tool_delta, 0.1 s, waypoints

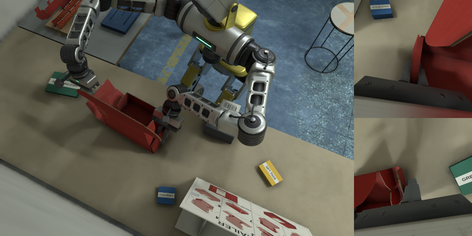R -355 907 531, 6 97 -25, -84 18 51, 0. L -76 963 371, -33 77 -55, -85 1 52, 13. Base. Camera 990, -1 90 43, 100 1 0

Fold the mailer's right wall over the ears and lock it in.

R499498518496500500500 L496501507499501500487 B500500500
